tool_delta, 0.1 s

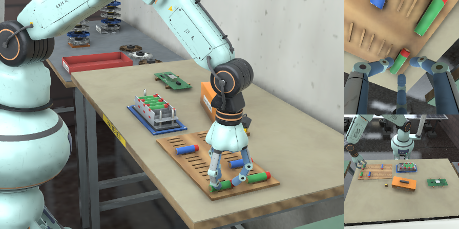R 135 590 1010, -1 100 0, 42 0 -91, 37, tips 0 -26 146, 23 14 146, -23 13 146. Base. Camera 629, 1 39 92, 100 -2 0

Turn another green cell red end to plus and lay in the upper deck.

R500500514500501500493t500505500i497498500m503498500
